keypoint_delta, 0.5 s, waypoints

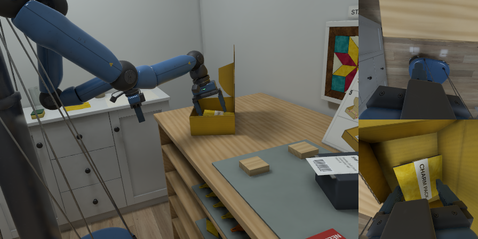R 99 368 1087, 25 97 -5, 95 -26 -17, 90. L -217 406 1200, 17 99 3, 18 0 -98, 0. Base. Camera 419, -4 33 94, 99 10 0

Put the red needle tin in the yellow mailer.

R507515498470494507475519506 L500500500 B500500500
